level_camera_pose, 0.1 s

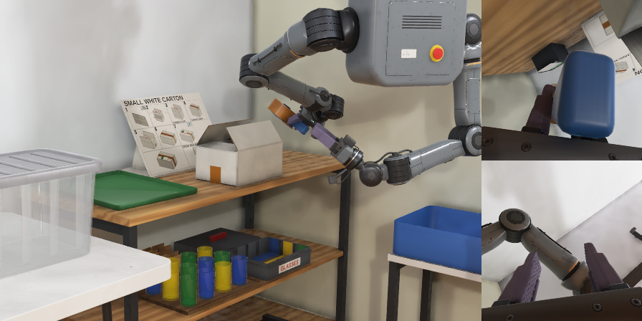R 233 322 2211, -78 -61 13, -16 0 -99, 60. L 204 375 2738, -60 37 71, -75 -58 -33, 26. Base. Camera 551, 0 19 98, 100 -1 0
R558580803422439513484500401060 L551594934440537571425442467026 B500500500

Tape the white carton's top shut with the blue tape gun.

R559581803422439513484500401060 L551593935440536571426442466001 B494520494
